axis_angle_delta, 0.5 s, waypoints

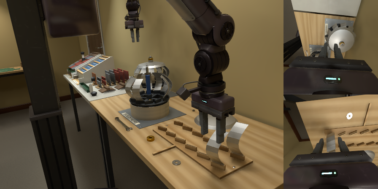R 288 -507 891, 6 2 -100, 0 100 2, 48. L 495 357 1132, 0 0 -100, 100 0 0, 22. Base. Camera -114 -897 1183, 42 86 -29, 88 -46 -8

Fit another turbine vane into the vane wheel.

right position: 0.4 0.2 -5.6; rotation: 1.00 0.03 0.07 0.5; gripper: 2.2
left position: 0.0 0.0 0.0; rotation: 0.84 -0.52 -0.13 0.3
base: 0.0 0.0 0.0
